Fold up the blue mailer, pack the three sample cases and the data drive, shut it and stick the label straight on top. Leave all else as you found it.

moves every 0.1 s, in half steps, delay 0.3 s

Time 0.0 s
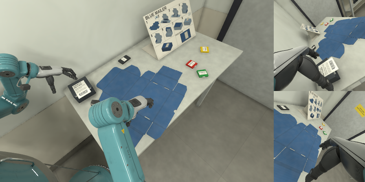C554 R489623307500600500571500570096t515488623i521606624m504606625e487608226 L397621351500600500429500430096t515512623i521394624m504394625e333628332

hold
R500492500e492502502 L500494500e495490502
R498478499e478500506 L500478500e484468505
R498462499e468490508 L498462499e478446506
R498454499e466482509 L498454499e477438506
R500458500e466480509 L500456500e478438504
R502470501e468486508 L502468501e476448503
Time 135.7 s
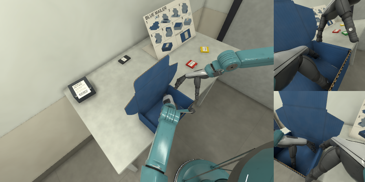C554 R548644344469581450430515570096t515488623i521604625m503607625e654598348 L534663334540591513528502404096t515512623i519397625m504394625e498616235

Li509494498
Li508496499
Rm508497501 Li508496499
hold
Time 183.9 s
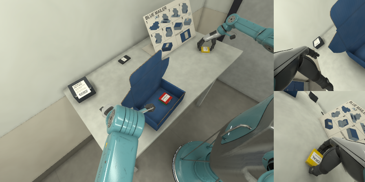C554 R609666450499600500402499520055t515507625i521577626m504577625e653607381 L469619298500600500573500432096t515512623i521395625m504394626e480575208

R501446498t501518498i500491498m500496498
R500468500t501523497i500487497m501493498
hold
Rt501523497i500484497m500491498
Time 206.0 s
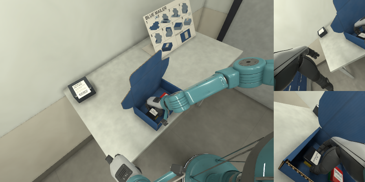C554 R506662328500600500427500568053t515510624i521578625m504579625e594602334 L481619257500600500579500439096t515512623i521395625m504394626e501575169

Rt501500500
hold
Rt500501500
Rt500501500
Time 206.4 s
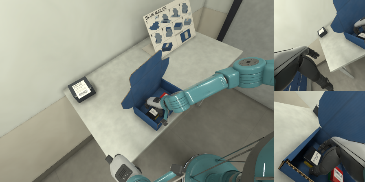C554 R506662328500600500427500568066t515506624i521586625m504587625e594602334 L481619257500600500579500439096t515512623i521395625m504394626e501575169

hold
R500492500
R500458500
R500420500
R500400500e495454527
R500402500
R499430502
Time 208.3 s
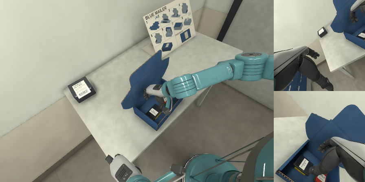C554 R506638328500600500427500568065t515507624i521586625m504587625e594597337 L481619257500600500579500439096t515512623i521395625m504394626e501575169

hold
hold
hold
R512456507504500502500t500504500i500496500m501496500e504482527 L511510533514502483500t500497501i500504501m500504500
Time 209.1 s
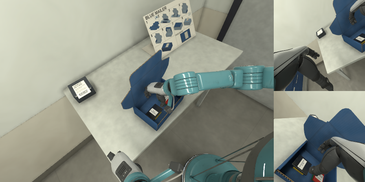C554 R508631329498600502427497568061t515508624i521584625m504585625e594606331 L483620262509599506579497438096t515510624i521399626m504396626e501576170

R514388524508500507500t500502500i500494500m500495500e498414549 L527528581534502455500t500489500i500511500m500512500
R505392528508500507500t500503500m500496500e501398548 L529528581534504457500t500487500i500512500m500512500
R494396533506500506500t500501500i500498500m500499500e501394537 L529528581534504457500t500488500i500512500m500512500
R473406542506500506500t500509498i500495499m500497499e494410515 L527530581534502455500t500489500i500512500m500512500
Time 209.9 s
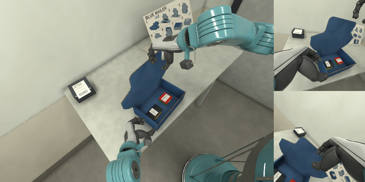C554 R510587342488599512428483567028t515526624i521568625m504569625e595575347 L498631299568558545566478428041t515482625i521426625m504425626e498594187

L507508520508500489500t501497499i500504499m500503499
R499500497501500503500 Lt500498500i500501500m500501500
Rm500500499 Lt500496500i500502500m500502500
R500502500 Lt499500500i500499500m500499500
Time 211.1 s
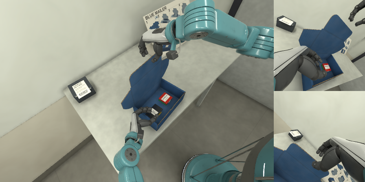C554 R503586349484598514429479567029t515525624i521569625m504569625e592576344 L503634312580531552559477423029t515475624i521431625m504431625e504609201

Re487526470
hold
hold
hold
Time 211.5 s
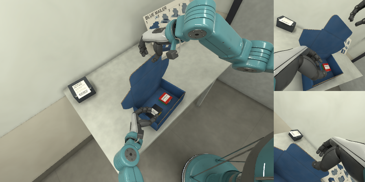C554 R503586349484598514429479567029t515525624i521569625m504569625e588585336 L503634312580531552559477423029t515475624i521431625m504431625e504609201

R495524504t500503500i500497500m500496500e509504509 L500530500
R492548507t500504500i500496500e518508521 L500558500
R491558509m500496500e521508525 L500556500
R492552507500498500500t500503500i500496500m500496500e517504523 L500538500
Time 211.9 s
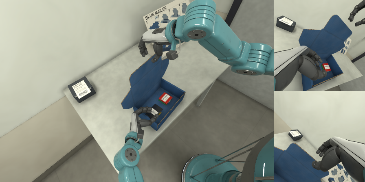C554 R503587349484598514429479567029t515525624i521569625m504569625e587586335 L503635312580531552559477423029t515475624i521431625m504431625e503609201

R494532503t500503500i500496500m500496500e510502515 L500522500
Ri500496500m500496500 L501520498
Rt500503500i500496500m500496500 Lm499498501
R499500502501500503500t500503500i500496500m500496500
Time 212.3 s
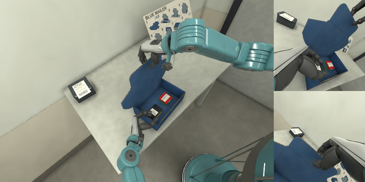C554 R501597351485598515428479567021t515529624i521565625m504564625e591588339 L503644312580530552559477423029t515475624i521431625m504432625e507614203

R505502496507500508500t500503500i500496500m500496500 Lm498496501
R510504490515500515500t500503500i500496500m500496500 L502514496496500498500m498496501
R517508484524500527500t500503500i500496500m500495500 Lm498495501
R525514479529500534500t499503500i500495500m500495500
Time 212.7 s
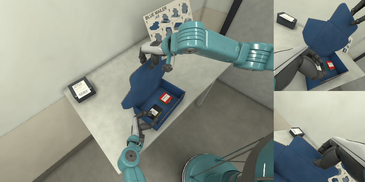C554 R501598351483597515429477566011t516533624i521559625m504559625e591588340 L503645312579531552559479422028t515475624i521431625m506434625e507615203

R527520476533500536500t499503500i500495500m499500500
R524524477535502537500t500503500i500495500m500501500 Lm497495501
R521528477535502537500t500500501i500499500m500499500e548552503 Lm497495502
R519534481535500537500t501506498i500494497m501496499e547546501
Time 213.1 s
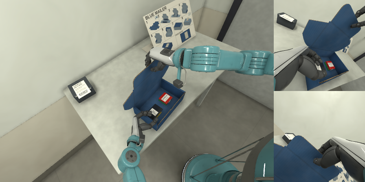C554 R505600348464587533436451559003t515536624i521554625m504554626e599598343 L503645312579531553560479423028t515475624i521431625m506433625e507615203

R517542486535500537500t502514495i499489495m500494498e544546494 Lm496495501
R513548489535500537500t503519493i499485494m500493497e536546488 Lm496496501
R507556492535500537500i499487495e527540483
R501562498536500535500t502513495i498486494m501492496e517532477 L498518499
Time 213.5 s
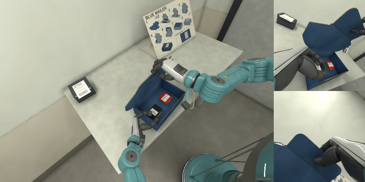C554 R509604343443562553455422543001t515537624i521554625m504553625e609609343 L503645312579531553560479422029t515475624i521431625m505431626e507615203

R496566503534500534500t502512495i497486494m501492496e503526474
R492568507530500532500e488520468 Lm497497500
R487558511527500526500
R487548511520500518500
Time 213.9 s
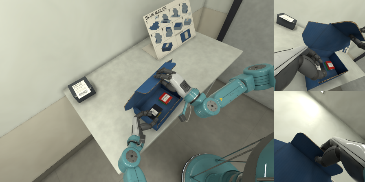C554 R511610341430528565480404520000t515542622i522555626m504555626e615617340 L503644312579531553560480422029t515475624i521431625m504431626e507615203

R488538509510500507500 L499518497
Lm497496501
R493524505 Lm497496501
hold
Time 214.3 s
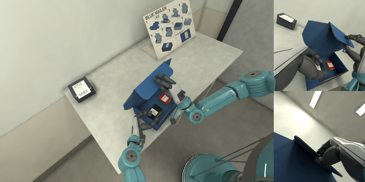C554 R510617342426500568500400500001t515541623i521557627m503558627e611620334 L503644312579531553560480422029t515475624i521431625m504431625e507615203

R495518504493502492500t501510496i499487495m501491496
R499496502480502478500t500503499i500495499m500496499
R503472499467500464500t500499500i500501500m500501500
R502454501462500457500t500498500e527488538
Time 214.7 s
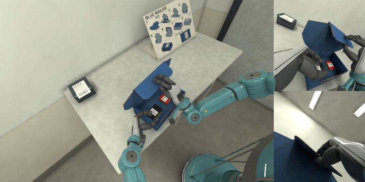C554 R510617342426498568501400499002t515542623i521558627m503559627e610620333 L503644312579531553560480422029t515475624i521431625m504431625e507615203

R495448504462500457500t500498500i500502500m500502500e506478531 Lm497495501
R492454507471498466500t500497500i500502499m500503499
R490464506478498477500t500493500i500506499m500506499
R493480505489500487500t500486501i500510499m500509499 L499514497
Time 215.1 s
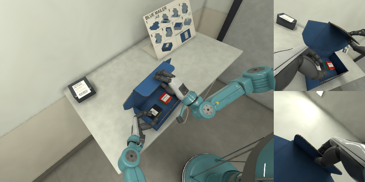C554 R511611342431532565477405522004t515541623i521560627m503560627e615619338 L503644312579531553560480422029t515475624i521431625m504432625e507615203

R497492501496500495500i500508499 L500508496m497494501
R520484488496498500500t500491501m501504499 L494484490496498500500
R547470480491496500500t500496501m501501499 L483454482496494503500
R563476514469488499500e557498538 L456432472501490507500m499498500
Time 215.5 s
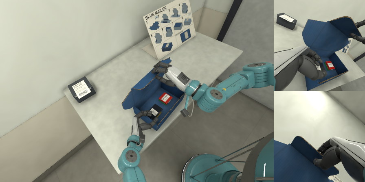C554 R510606343436550559463413534021t515531623i521567626m503567626e613615341 L503644312579531553560479422029t515475624i521431625m504432625e507615203

R569492562445480500500m500499500e594484562 L431432467501488514500m502503499
R563506593435474499500e619472571 L414436478503486520500m503504499
R557514601430472499500i500499500e623458567 L409440492503484520500m502504499
R550522602430472499500e617446557 L408444507504484518500
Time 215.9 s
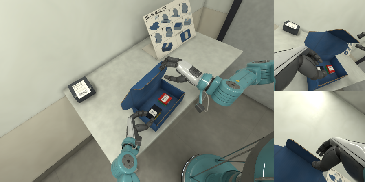C554 R520601343433559545460420545030t515525624i521569625m504570625e619616345 L496634308575535556565482426032t515475624i521431625m501426626e504609197

R542526600430474499500e601434545 L410448520504484518500
R530522587441478500500e570432535 L439464524501488514500
R520518568456484501500e540442526 L470480522500494509500
R513520555464486499500e521450520 L484490521502496505500
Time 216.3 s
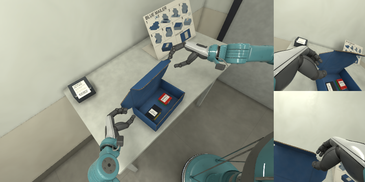C554 R532605362429571497448450569029t515525624i521569625m504569625e645607359 L476622308562543565574494434029t515475624i521431625m504431625e500602196

R513522552465486497500e509456516 L488492518502496505500
R505524553466488500500e493474510 L493494512501496503500
R497526548466490500500e475504500
R489528542468488501500e457528491
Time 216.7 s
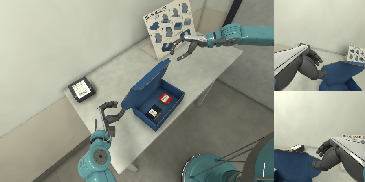C554 R536609376432564465438475574029t515525624i521568625m504569625e656594365 L469617313556547569578499437029t515475624i521431625m504431625e498599202

R489530537469486499500e448536488 L500502500
R491522525475488500500e454526489
R493514510484494500500e470512493
R495506502493498501500
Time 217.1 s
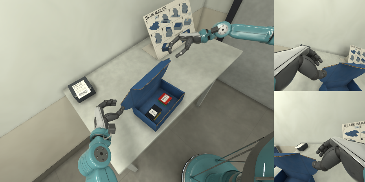C554 R536615385436553445432493573029t515525624i521568625m504569625e651594365 L468617314555547569579500438029t515475624i521431625m504431625e497599203

hold
hold
hold
hold
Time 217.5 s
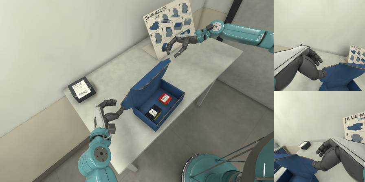C554 R534617387438547437429500570029t515525624i521568625m504569625e644597364 L468617314555547569579500438029t515475624i521431625m504431625e498599203

hold
Re495518493
Re490532485
Re486532483
Re484528483
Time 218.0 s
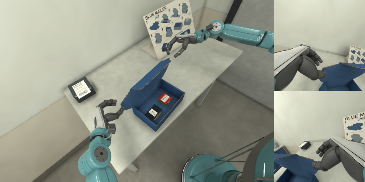C554 R534617387438547437429500570029t515525624i521568625m504569625e644598364 L468617314555547569579500438029t515475624i521431625m504431625e498599203

Re484528483
hold
hold
hold
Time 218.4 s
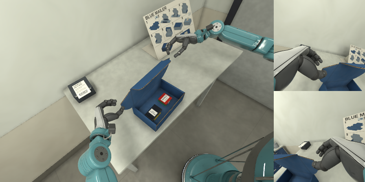C554 R534617387438547437429500570029t515525624i521568625m504569625e641604360 L468617314555547569579500438029t515475624i521431625m504431625e498599203

R485512481t500502500i500498500m500498500 L512512516t500498500i500501500m500502500
R470522463499500502500t500505500i500496500m500495500 L522524530503502499500t500495500i500504500m500504500
R464528458i500496500m500495500 L527530538m500504500
R466526461499498502500t500505500i500496500m500495500 L527526535t500496500i500504500m500504500
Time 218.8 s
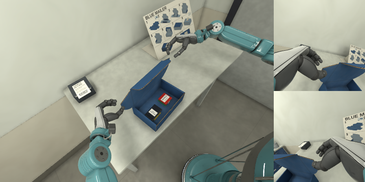C554 R534617387438547437429500570029t515525624i521568625m504569625e640606359 L468617314555547569579500438029t515475624i521431625m504431625e497599203

R479516475t500504500i500496500m500495500 L517516523t500496500i500504500m500504500
R493506492t500504500i500496500m500495500 Lt500496500i500504500m500504500
Rt500504500i500495500m500495500 L500500500501500498500t500496500i500505500m500504500
R502500501500502500500t500504500i500495500m500495500 Lt500496500i500505500m500504500
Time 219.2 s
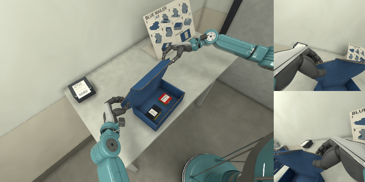C554 R527623378438546436428500569018t515530624i521564625m504563625e637610356 L474623321556546569578500437020t515470624i521436625m504435625e499602208

R504500497500510500500t500504500i500495500m500495500 L502502496500490500500t500496500i500505500m500504500
R506500494499520497500t500504500i500495500m500495500 L505502496497480501500t500496500i500505500m500505500
R507500490501526498500t500504500i500495500m500499500 L510500494497474501500t499496500i500505500m500505500
R507500490500528500500t500504500i500495500 L513498493499472502500t499496500i500505500m500505500e506508476
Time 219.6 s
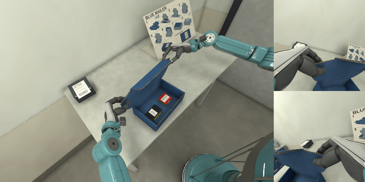C554 R527623378437546437429500571007t515535624i521558625m504557626e636610356 L474623322555545570579500438010t516466624i521441625m504440625e499603209

R507502488500530500500t500502499i499498499m500498499 L515498494500472500500t500496500i500505500m501500500e524542486
R508502481501534498500t501508497i499495498m500494498 L512500495500472500500t500498499i500502499m500501499
R510502478501542498500t502515494i499491495m500491496 L514500496500470500500t502491496i499506497m500504498
R509500475500546500500t502518493i499489495m501491496 L520500497500464500500t503484494i499510495m500507497
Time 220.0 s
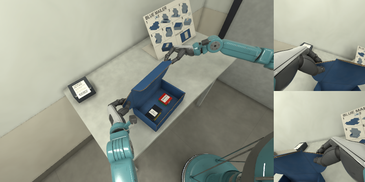C554 R528623377427547450444500583001t515538625i522553626m504556626e644612356 L476623321541547578589500454001t515462625i521446626m504445626e499602203

R509502471499546502500m501490495 L528500495500458500500t503482493i499512495m501508497
R512508461498544504500 L540506490503458499500
R517516452498538504500 L551514486507462499500
R514520444497536505500 L556518489507464499500i499513494m500508496e578564524
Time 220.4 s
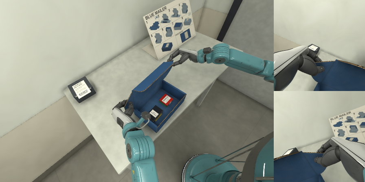C554 R530623374415547475472499596000t514540623i521552625m504555626e645622347 L478623319520548586597500477000t514459623i521447625m504444625e507614203

R508524443498536508500e478546402 L557522495507462499500t503485494e582558533
R498526444499540511500e473532415 L554522504512460499500
R490528447499542511500e467520430 L552524512513460500500
R489536449500538516500e474512447 L551532514517462502500e577532542
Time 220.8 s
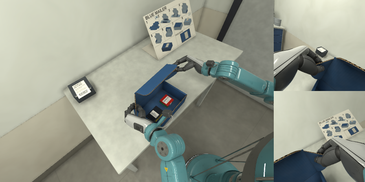C554 R534624365410543501501499600000t515540624i521552625m504554625e642635328 L487625316494544590600501506000t515459624i521447625m504445625e521628206

R493546451503530520500m500493497e489508465 L552542510520470504500e560520523
R499556456504518518500e506506481 L548554503519482506500e552516501
R503564465503508515500e517506484 L540562501516494504500e542514486
R504568472502500513500e524506486 L532566499512502502500e529510479
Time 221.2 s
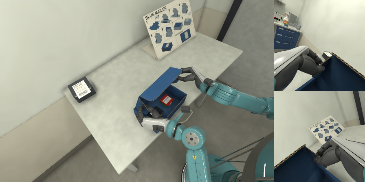C554 R535628356410531529531499595000t516540624i521553625m504553625e637640313 L495628315465531588593501536000t516459624i521444626m504445625e539638214

R502566479501496510500 L526564498510506503500e519506478
R504550488499494506500 L515548497506506501500
R505530498 L503530495501506498500
R504518502 L498516499
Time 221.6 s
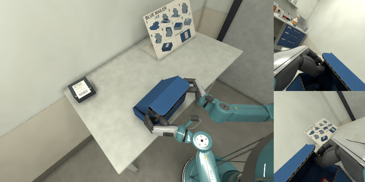C554 R538638351409517539539499592000t516540624i521556626m504555626e641641309 L501638312457517589590501544000t516459623i521443626m504444625e548641212

R498512499497496496500
hold
L502508505
Rt502514495i499489496m501492496 Lt503484493m501507497
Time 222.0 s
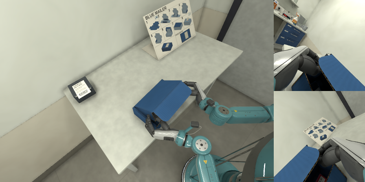C554 R539642351408514538538500593000t515540624i521555625m504555626e644642309 L502642311458514589590501543000t515459623i521444626m504445625e549641209

R496510498t501505499i500496499m500497499
R497510501t500499500i500501500m500501500
Rt500499500i500501500
Rt500499500i500502500m500502500
Rt500498500m500502500
Rt500495499i500504499m500506499
Rt500488500i500510499m500509498
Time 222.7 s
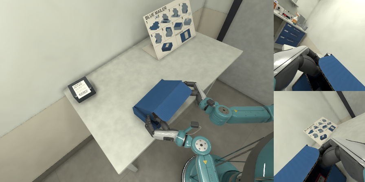C554 R539642351408514537537500593003t515538624i521557626m504557627e645642309 L502642311458514590591500542000t515459623i521445626m504445625e549641208

Rt500483500i499517498m500513498
Rt500481501i499522498m500516499 Lt504483493i499514494
Rt500481501i500519500m500519500
R500500500t500481500i500515501m500519500
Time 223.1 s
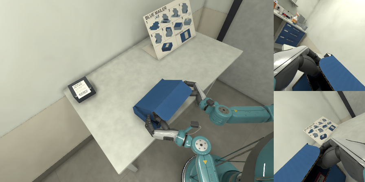C554 R539643351408515536537500593014t515534624i521563625m504562626e645642309 L502642311458514590591500542000t515459623i521445626m504445625e549641208

Rt500481500i501513501m500518500
Rt500483500i500512501m500517500
Rt500488500i500509501m500513500
Rt500493499
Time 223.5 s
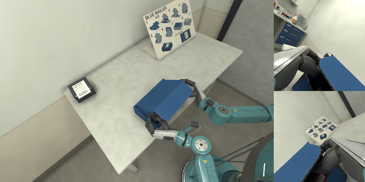C554 R539643351408516536537500593059t515511625i521586625m504584625e645642309 L502642311459515590591500542000t516460623i522446625m504445625e549641208

Ri500504499
hold
Ri500502499
Ri500501500
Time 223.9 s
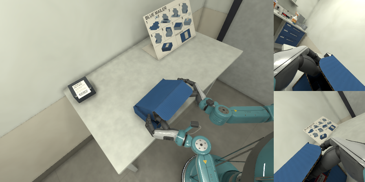C554 R539643351408516536537500593092t515493625i521600626m504601625e645642309 L502642311459515590591500542000t516460623i522446625m504445625e549641208

R502500501
hold
R504502500
R526502485
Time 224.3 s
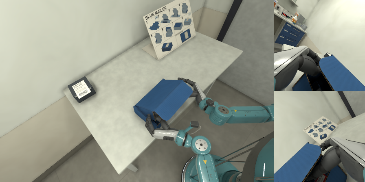C554 R539643351408516536537500593095t515492624i521602625m504602625e645642309 L502642311459515590591500542000t516460623i522446625m504445625e549641208

R553500465
R573498474 Lt504482493i498513495
R579494497e579492509
R560490528497494494500e570484535
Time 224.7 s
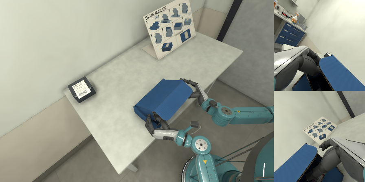C554 R543643348408516536537500593095t515492624i521602625m504602625e647642308 L502642311459515590591500542000t516460623i522446625m504445625e549641208

R531486551491486486500e548478558
R485478569483476477500e510472592
R445472581479466468500e468460622
R425470584476460464500e445442636
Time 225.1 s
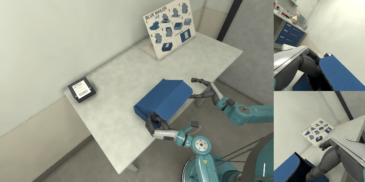C554 R557642349408520533534501594095t515492624i521602625m504602625e663640310 L502642311459515590591500542000t516460624i522445626m504445625e549641208

R422472581475460462500e433426632
R417472557474460461500e417420612
R411476527472458460500
R404482493470456459500t503501501
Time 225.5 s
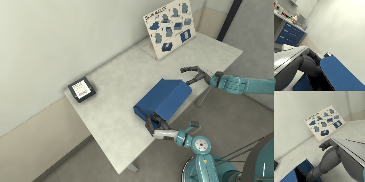C554 R546637366410544505511511599096t514491624i521602625m504602625e659632333 L502642311459515590591500542000t517460624i522445626m504445625e549641208

R399486468472458460500t505501501
R404494441478468470500t507502501
R415506422487482482500t508502501
R425512416493490487500t508501501 Li497518493
